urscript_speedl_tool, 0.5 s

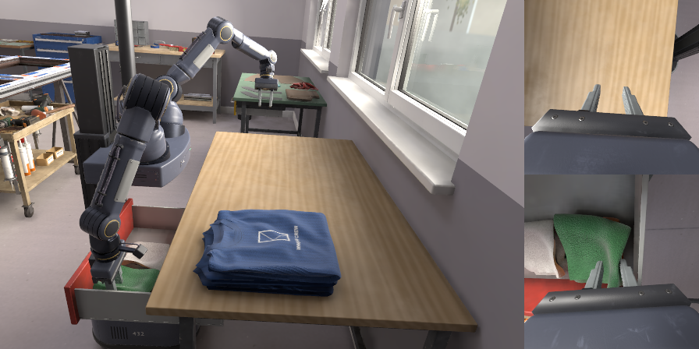R -347 694 760, 0 99 16, -1 16 -99, 30. L 41 409 1744, 0 91 -42, -100 0 1, 40. Base. Camera 1421, 3 41 91, 100 -7 0

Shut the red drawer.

speedl(in_tool([0.001, -0.002, -0.031, -0.07, 0.01, 0.00]), a=5) # right
rq_move(185) # right
speedl(in_tool([0.000, 0.000, 0.000, 0.00, 0.00, 0.00]), a=5) # left
rq_move(162) # left
set_base([0.000, 0.000, 0.000])
